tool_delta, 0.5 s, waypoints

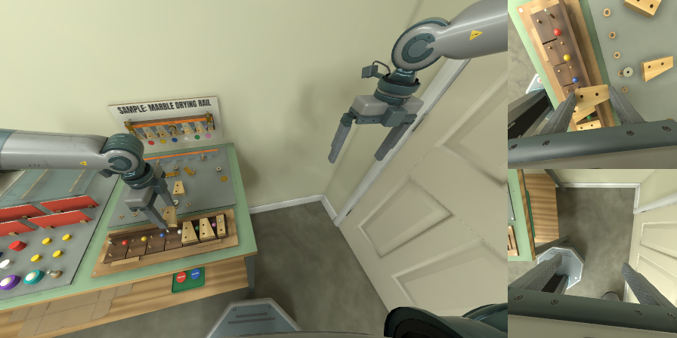R 290 319 361, 0 100 0, 100 0 7, 128. L -289 507 285, 2 100 -3, -6 3 100, 69. Base. Camera 596, 0 72 70, 100 0 0

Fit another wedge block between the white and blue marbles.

R501500500500500500500 L499454507497501482490 B500500500
